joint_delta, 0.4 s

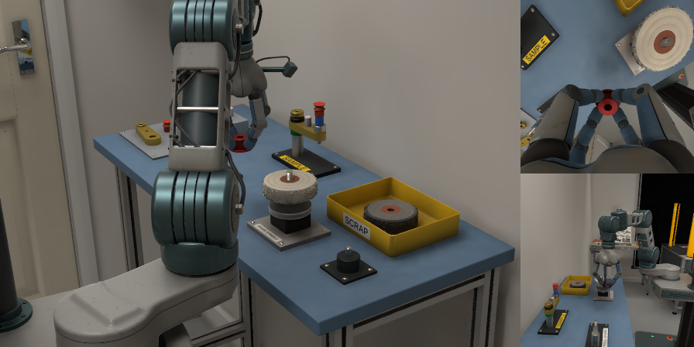R joints -17 -42 25 77 0 78 -136, 443 417 147, 0 0 -100, -97 -26 0, 27, tips 0 -21 157, 23 0 157, 0 25 158, -23 0 157. Torso joints 557. Base. Camera -142 -1010 746, 37 84 -40, 91 -41 -3

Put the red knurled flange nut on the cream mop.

R611451414599510490271485t500523487i468500481m500466479r532500481 B500500500
